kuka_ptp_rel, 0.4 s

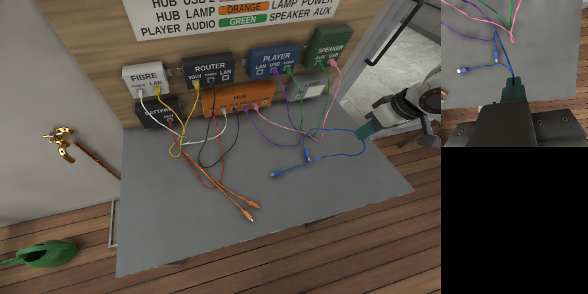R joints 95 70 -91 122 68 -90 22, 715 -296 192, 18 2 -98, 6 -100 -1, 3. Torso joints 494. Base. Head -14 57. Camera 510 178 602, 53 -13 -84, -24 -97 0

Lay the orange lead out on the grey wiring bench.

PTP_REL {A1 -0.40, A2 -6.39, A3 -4.97, A4 -12.42, A5 -6.85, A6 4.69, A7 -7.62}
GRIP(0.0)
